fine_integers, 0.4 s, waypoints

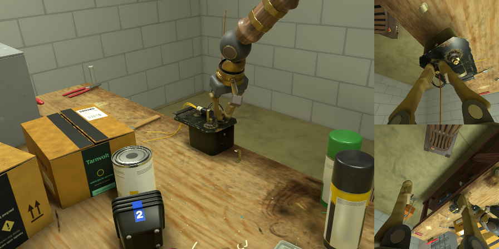R 363 21 379, 0 0 -100, 0 100 0, 100. L 565 303 103, 23 -27 -94, 74 68 -1, 10. Camera 322 1119 468, 36 -83 -42, -93 -37 -6
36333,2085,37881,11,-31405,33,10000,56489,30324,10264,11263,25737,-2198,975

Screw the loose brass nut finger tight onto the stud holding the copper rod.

36283,2117,37871,13,-31411,36,10000,56388,30173,10228,5521,27301,-1073,1584
